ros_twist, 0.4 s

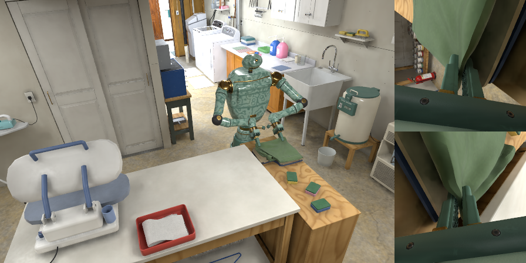R 477 -99 -8, 79 -1 -61, 61 -1 79, 8. L 472 109 -9, 79 0 -61, -61 0 -79, 7. Base. Camera 2010 -907 1162, -84 17 -51, 25 97 -8

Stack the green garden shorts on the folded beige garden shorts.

right_twist: {linear: {x: -0.001, y: 0.000, z: 0.002}, angular: {x: 0.00, y: 0.00, z: 0.00}}
right_gripper: {position: 0.026}
left_twist: {linear: {x: 0.000, y: 0.000, z: 0.001}, angular: {x: 0.00, y: 0.02, z: 0.00}}
left_gripper: {position: 0.026}
cmd_vel: {linear: {x: 0.000, y: 0.000}, angular: {z: 0.000}}
